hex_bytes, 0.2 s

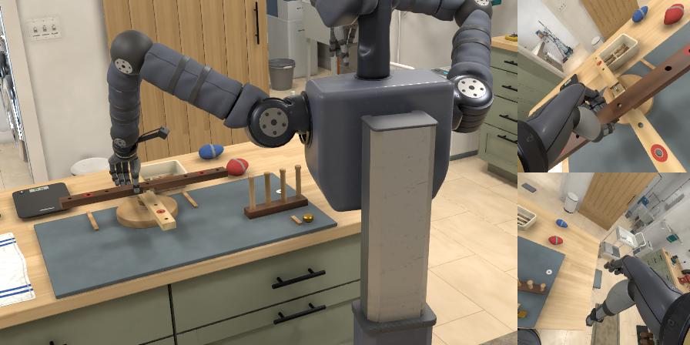R 204 418 1817, 0 100 0, -16 0 99, 96, tips 15 -12 123, 21 106 124, 4 106 125, -13 107 122, -28 104 102. L -381 728 1698, 2 100 1, 35 0 -94, 30, tips 17 -23 124, 21 -69 126, 4 -67 125, -12 -66 122, -28 -65 109. Base. Camera 1771, -2 38 92, 100 5 0

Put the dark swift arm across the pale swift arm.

80080080080080080000080080080080080080080080080080080080080080080081E5D583D800800800D8F800800800800800800800800800800800800800800800800800800
